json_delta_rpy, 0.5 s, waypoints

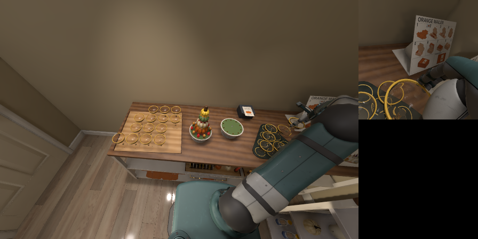R 534 -493 284, 15 9 -98, 48 -88 -1, 75, tips 15 4 125, 21 95 127, 4 92 126. Base. Camera 16 180 858, 63 6 -77, 10 -100 0

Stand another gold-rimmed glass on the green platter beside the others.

{"arm": {"position": {"x": 2.4, "y": -27.7, "z": -122.8}, "rotation": {"roll": -0.5, "pitch": -0.1, "yaw": -1.0}, "grip": 0.63, "thumb": {"thumb_x": 0.5, "thumb_y": 15.0, "thumb_z": 0.0}, "index": {"index_x": -0.2, "index_y": -5.9, "index_z": 0.7}, "middle": {"middle_x": 0.0, "middle_y": -10.2, "middle_z": -1.2}}}
